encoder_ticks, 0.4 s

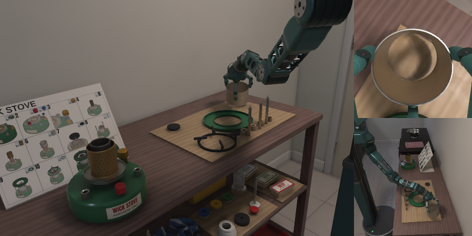R joints 35 43 53 26 -40 122, 641 -380 95, 28 -39 -88, -96 -10 -26, 109, tips 0 -67 153, 56 32 153, -49 28 154. Torso joints 742. Base. Camera -282 750 557, 72 -57 -39, -64 -77 -6
2445,2533,2651,2348,1589,3432,109,0,-67,153,56,32,153,-49,28,154,742,0,0,2048

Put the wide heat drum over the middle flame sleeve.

2423,2381,2980,2411,1429,3437,94,0,-54,154,41,20,153,-45,25,154,742,0,0,2048
